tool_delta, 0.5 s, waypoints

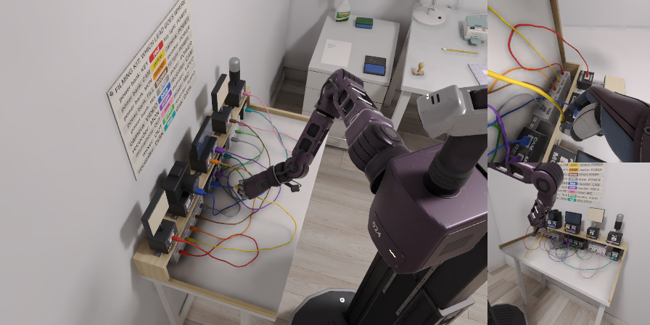R -10 1114 780, -60 61 51, -64 2 -77, 1, tips 11 30 104, 17 49 106, 5 38 53, -8 34 48, -17 32 45. Base. Camera 2048, 0 78 62, 100 0 0

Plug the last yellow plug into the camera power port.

R455619502468499475499t504517493i500483493m500500500r500500500l500500500
